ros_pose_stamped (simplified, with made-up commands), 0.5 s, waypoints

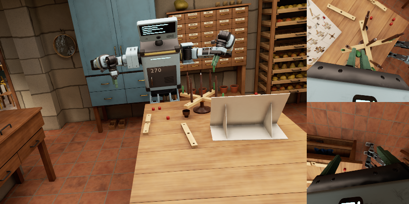R 313 -395 1027, 0 0 -100, -94 -34 0, 110. L 521 374 1164, 26 -42 -87, -92 -37 -10, 13. Base. Camera 2177 2 1567, -93 -5 -36, -1 99 -11
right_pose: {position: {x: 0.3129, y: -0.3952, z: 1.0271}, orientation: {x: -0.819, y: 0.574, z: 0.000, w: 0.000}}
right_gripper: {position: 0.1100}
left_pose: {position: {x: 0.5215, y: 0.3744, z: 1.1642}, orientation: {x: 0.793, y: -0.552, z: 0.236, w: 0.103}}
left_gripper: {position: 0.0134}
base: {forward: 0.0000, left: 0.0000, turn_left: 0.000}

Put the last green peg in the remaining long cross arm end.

right_pose: {position: {x: 0.3130, y: -0.3952, z: 1.0270}, orientation: {x: -0.819, y: 0.574, z: 0.000, w: 0.000}}
left_pose: {position: {x: 0.5487, y: 0.3379, z: 1.1801}, orientation: {x: 0.482, y: -0.836, z: 0.257, w: 0.060}}
left_gripper: {position: 0.0003}
base: {forward: 0.0000, left: 0.0001, turn_left: 0.000}
